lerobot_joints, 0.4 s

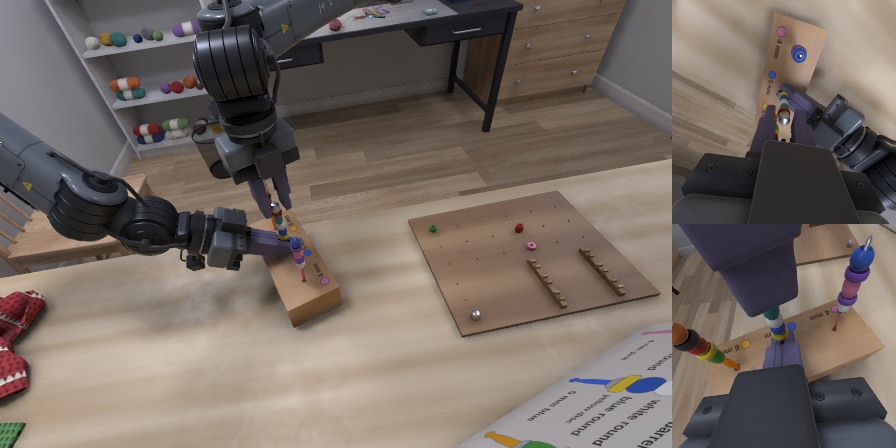R joints 9 29 -72 72 -19 15 4, 227 4 71, 6 85 -52, 100 -7 0, 4. L joints -5 9 -63 100 57 -89 21, 227 9 169, 0 0 -100, 24 -97 0, 23. Torso joints 786. Base. Camera 648 17 512, -70 14 -70, 29 95 -10
{"right_j1.pos": 8.7, "right_j2.pos": 29.4, "right_j3.pos": -72.2, "right_j4.pos": 72.2, "right_j5.pos": -19.5, "right_j6.pos": 14.7, "right_j7.pos": 3.8, "right_grip.pos": 4, "left_j1.pos": -5.3, "left_j2.pos": 9.2, "left_j3.pos": -63.2, "left_j4.pos": 100.5, "left_j5.pos": 56.5, "left_j6.pos": -89.1, "left_j7.pos": 21.0, "left_grip.pos": 24, "t1.pos": 786.4, "forward.pos": 0.0, "left.pos": 0.0, "turn_left.pos": 0.0}

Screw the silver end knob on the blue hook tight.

{"right_j1.pos": 8.7, "right_j2.pos": 29.4, "right_j3.pos": -72.2, "right_j4.pos": 72.2, "right_j5.pos": -19.5, "right_j6.pos": 14.7, "right_j7.pos": 3.8, "right_grip.pos": 0, "left_j1.pos": -4.3, "left_j2.pos": 7.3, "left_j3.pos": -64.8, "left_j4.pos": 98.4, "left_j5.pos": 68.9, "left_j6.pos": -88.9, "left_j7.pos": 37.4, "left_grip.pos": 24, "t1.pos": 786.4, "forward.pos": 0.0, "left.pos": 0.0, "turn_left.pos": 0.0}
